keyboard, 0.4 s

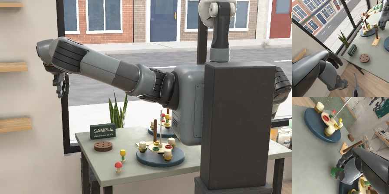R 178 625 1774, -8 98 19, -94 -1 -34, 12, tips 17 30 123, 25 58 125, 6 58 124, -13 40 63. L -349 358 1518, 0 100 1, -10 1 -100, 48, tips 17 -15 124, 26 -79 125, 6 -79 125, -13 -40 67. Base. Camera 670, 0 24 97, 100 -1 0

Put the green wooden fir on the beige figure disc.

R> r8 x12 thumb 0 2 0 index 0 -1 0 middle 0 -1 0 ring 0 0 -3
